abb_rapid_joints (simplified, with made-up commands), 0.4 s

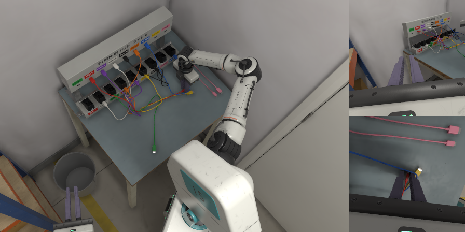R joints 34 95 -66 84 -82 66 109, 267 -620 800, -13 2 -99, -85 51 12, 17. L joints 44 57 -71 114 151 -4 85, 496 43 966, 51 -84 -17, -86 -51 -3, 16. Torso joints 376. Base. Camera 185 185 2254, 5 -40 -91, -93 -35 10
T_ROB_R: MoveAbsJ [33.9,94.7,-66.3,83.7,-81.7,65.9,108.6], v10, fine, tool0;
T_ROB_R: g_MoveTo 17.4;
T_ROB_L: MoveAbsJ [43.5,57.1,-71.4,113.6,151.5,-3.6,85.2], v10, fine, tool0;
T_ROB_L: g_MoveTo 16.5;
Set_torso [375.8];
Set_base [0.0,0.0,0.0];

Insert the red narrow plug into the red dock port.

T_ROB_R: MoveAbsJ [33.9,94.4,-66.2,84.2,-81.8,65.9,109.2], v20, fine, tool0;
T_ROB_R: g_MoveTo 17.7;
T_ROB_L: MoveAbsJ [43.6,57.1,-71.5,113.6,151.5,-3.6,85.2], v10, fine, tool0;
Set_base [0.2,-0.1,0.0];
